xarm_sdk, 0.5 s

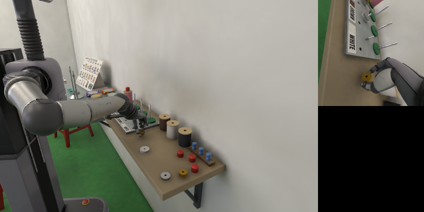R 468 -73 26, 24 -13 -96, 45 89 -1, 12, tips 13 21 105, 13 54 106, 5 36 56, -8 34 50. Base. Camera 491 -835 462, 7 92 -38, 100 -7 -1
arm.set_servo_cartesian([467.9, -73.4, 25.9, -179.3, 16.0, 153.2])
arm.set_gripper_position(126)
arm.move_thumb(13.1, 20.7, 104.6)
arm.move_index(13.4, 54.2, 105.8)
arm.move_middle(5.4, 36.3, 55.7)
arm.move_ring(-8.2, 33.7, 50.0)
base.move(0.0, 0.0, 0.0)

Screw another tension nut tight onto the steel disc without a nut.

arm.set_servo_cartesian([472.6, -73.8, 27.8, -180.3, -26.9, 152.8])
arm.set_gripper_position(0)
arm.move_thumb(14.0, 33.3, 101.6)
arm.move_index(14.9, 42.2, 102.4)
arm.move_middle(5.4, 36.8, 53.7)
arm.move_ring(-8.2, 34.2, 48.2)
base.move(-0.2, 0.0, 0.0)
